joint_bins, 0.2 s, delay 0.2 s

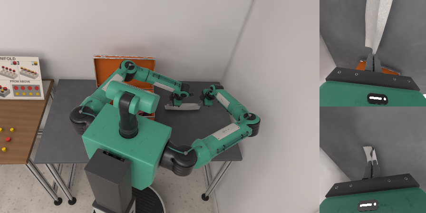R joints 91 39 -110 78 -70 54 -87, 709 -214 91, 11 36 -93, -87 -42 -27, 3. L joints 91 -1 -111 74 86 -89 12, 618 -30 89, 10 35 -93, -87 -42 -25, 3. Torso joints 705. Base. Camera -424 -269 1329, 61 19 -77, 38 -92 8

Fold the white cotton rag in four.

124 140 124 144 115 106 132 13 126 121 121 136 116 127 148 13 128 128 128 128
